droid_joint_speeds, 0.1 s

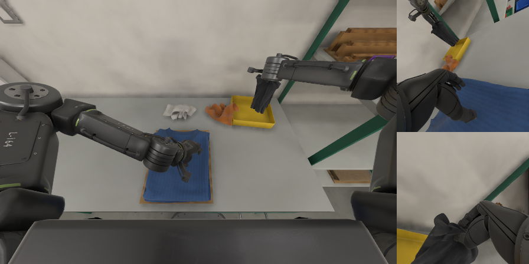R joints 107 42 -122 86 37 -65 99, 691 -331 417, 35 -23 -91, 76 -49 42, 3, tips 12 23 104, 18 39 104, 3 40 106, -11 39 102, -23 39 92. L joints 90 35 -116 142 31 -66 84, 340 22 294, 0 0 -100, -77 64 0, 55, tips 13 -6 105, 18 -73 106, 3 -73 105, -11 -74 102, -23 -75 92. Torso joints 750. Base. Head 0 54. Camera 127 -1 771, 58 0 -82, 0 -100 0

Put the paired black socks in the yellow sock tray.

[-0.24, -0.21, -0.01, -0.68, -0.14, 0.26, 0.04, 1.00, 0.000, 0.000, 0.000, 0.000, 0.000, 0.000, 0.000, 0.000, 0.000, 0.000, 0.000, 0.000, 0.000, 0.000, 0.000, 0.00, 0.00, 0.00, 0.00, 0.00, 0.00, 0.00, 0.32, 0.000, 0.000, 0.000, 0.000, 0.000, 0.000, 0.000, 0.000, 0.000, 0.000, 0.000, 0.000, 0.000, 0.000, 0.000, 0.000, 0.000, 0.000, 0.00, 0.00, 0.00]
